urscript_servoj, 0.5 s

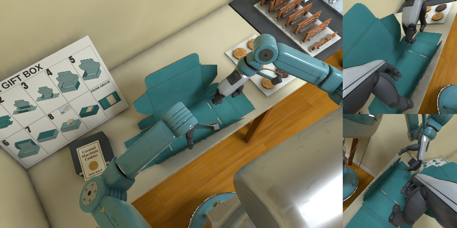R joints 46 40 -40 107 81 -80 -41, 437 -141 76, 1 1 -100, 5 100 1, 21, tips 17 22 107, 17 73 108, 6 44 74. L joints 60 22 -63 121 48 -104 61, 382 42 94, -34 5 -94, -89 31 33, 66, tips 15 -6 125, 21 -87 126, 4 -87 125. Torso joints 294. Base. Camera 130 179 900, 39 -14 -91, -47 -88 -6
servoj([0.8069, 0.6936, -0.7006, 1.8714, 1.4064, -1.4021, -0.7148]) # right
rq_move(198) # right
set_thumb([0.017, 0.022, 0.107]) # right
set_index([0.017, 0.073, 0.108]) # right
set_middle([0.006, 0.044, 0.074]) # right
servoj([1.0545, 0.3924, -1.1036, 2.1061, 0.8451, -1.8148, 1.0732]) # left
rq_move(80) # left
set_thumb([0.015, -0.006, 0.125]) # left
set_index([0.021, -0.087, 0.126]) # left
set_middle([0.004, -0.087, 0.125]) # left
set_torso([0.294])
set_base([0.000, 0.000, 0.0000])

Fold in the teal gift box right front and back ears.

servoj([0.8264, 0.6838, -0.7074, 1.8289, 1.4330, -1.4279, -0.7737]) # right
set_middle([0.006, 0.044, 0.075]) # right
servoj([1.1489, 0.3442, -1.2224, 2.0978, 0.9123, -1.9167, 1.4718]) # left
rq_move(81) # left
